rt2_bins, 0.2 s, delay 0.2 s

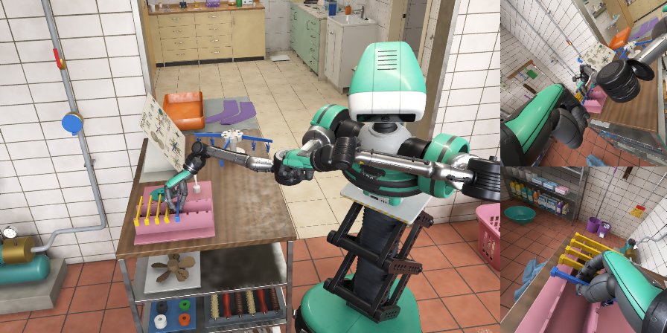R 576 -490 84, 22 26 -94, 77 -64 0, 2, tips 15 38 124, 24 55 125, 7 55 125, -10 40 60, -21 39 55. L 453 -80 305, 0 -36 -93, -2 93 -36, 0, tips 21 -44 80, 17 -48 124, 6 -44 74, -10 -40 66, -22 -39 60. Base. Camera 1230 525 907, -62 -61 -49, -69 72 -4

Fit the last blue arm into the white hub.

0 128 128 135 128 128 128 255 128 128 128 128 128 128 128 128 128 128 128 128 128 129 127 128 128 128 128 128 128 255 128 128 128 128 128 128 128 128 128 128 128 128 128 128 128 128 128 128
